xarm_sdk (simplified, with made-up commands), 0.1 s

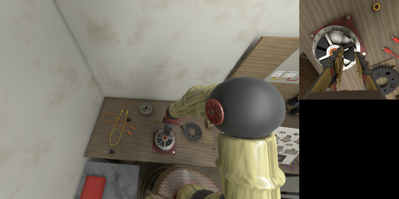R 370 203 143, -1 0 -100, 99 -11 -1, 27. Base. Camera 42 218 973, 53 20 -82, 35 -94 0
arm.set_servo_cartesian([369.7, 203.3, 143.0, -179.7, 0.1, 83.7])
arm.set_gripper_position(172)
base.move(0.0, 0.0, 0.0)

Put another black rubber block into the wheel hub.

arm.set_servo_cartesian([369.1, 200.9, 139.1, -179.6, 0.5, 83.7])
arm.set_gripper_position(1)
